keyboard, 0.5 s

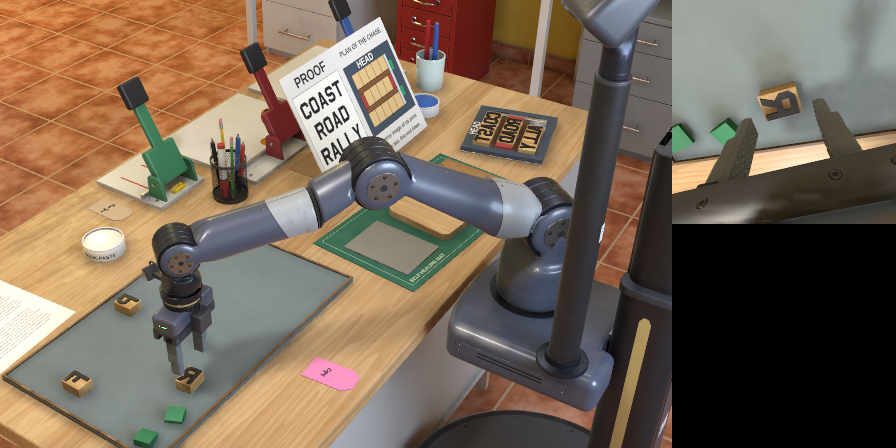R -250 1117 1213, 0 100 -1, 46 1 89, 55. Base. Camera 1189, 0 57 82, 100 0 0

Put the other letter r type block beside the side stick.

> a2 f22 s3 i1 e1 x6
